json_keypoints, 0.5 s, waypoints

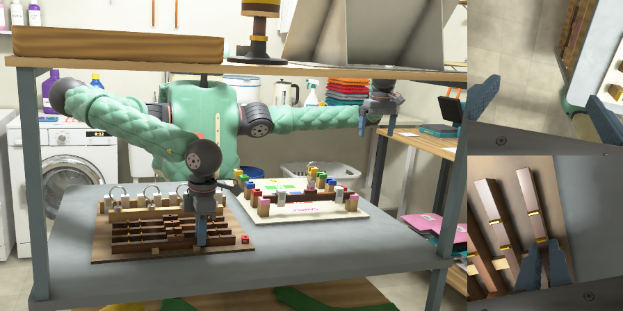R 909 -159 30, 0 0 -100, 100 0 0, 11. L 516 565 208, 0 0 -100, 0 -100 0, 110. Base. Camera 1830 -345 500, -93 26 -26, 26 97 5
{"right": {"points": [908.7, -158.4, 149.9, 893.1, -158.6, 29.9, 924.2, -158.6, 29.9]}, "left": {"points": [516.0, 564.8, 327.8, 515.7, 499.8, 207.8, 515.7, 629.8, 207.8]}, "base": [0.0, 0.0, 0.000]}

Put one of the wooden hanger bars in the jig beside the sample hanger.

{"right": {"points": [895.3, -143.9, 220.6, 885.5, -144.2, 100.5, 905.5, -144.2, 100.6]}, "left": {"points": [516.1, 564.5, 327.9, 516.0, 499.6, 207.8, 515.9, 629.6, 208.0]}, "base": [0.1, 0.5, 0.000]}
